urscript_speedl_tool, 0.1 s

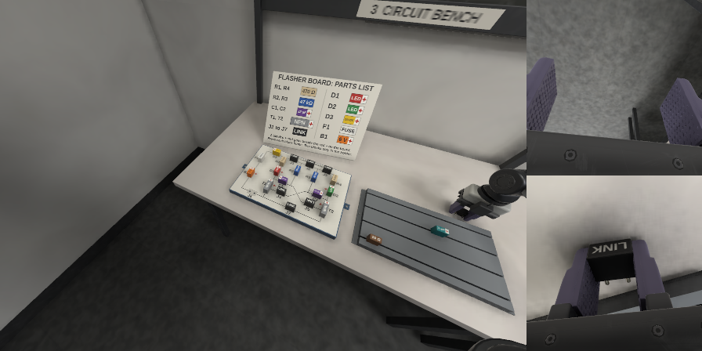R 685 556 276, 0 100 0, 75 0 -67, 32. L -564 287 66, 0 100 0, 43 0 90, 94. Base. Head -25 52. Camera 550, 0 79 62, 100 0 0

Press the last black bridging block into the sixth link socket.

speedl(in_tool([-0.001, 0.003, -0.002, 0.00, 0.00, 0.00]), a=5) # right
rq_move(128) # right
speedl(in_tool([0.000, 0.000, 0.000, 0.00, 0.00, 0.00]), a=5) # left
rq_move(0) # left
set_base([0.000, 0.000, 0.00])
set_head([0.00, 0.00])
